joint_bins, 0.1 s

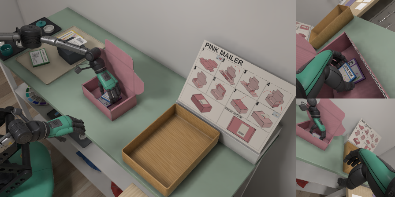R joints 115 110 -92 131 93 -50 3, 438 -349 1003, 24 9 -97, 91 32 25, 50, tips 15 14 125, 21 79 125, 4 79 125, -12 80 121, -28 82 109. L joints 83 12 -76 57 88 -56 -27, 627 -56 827, -3 -3 -100, -43 90 -1, 61, tips 15 -7 124, 21 -85 126, 4 -81 125, -13 -78 122, -28 -79 109. Torso joints 198. Base. Camera 507 -1064 1947, 20 63 -75, 95 -31 0

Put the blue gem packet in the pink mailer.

128 128 128 128 128 128 128 133 128 128 128 128 128 128 128 128 128 128 128 128 128 128 128 128 128 128 128 128 128 128 190 128 128 128 128 128 128 128 126 128 128 124 128 128 123 128 128 128 128 128
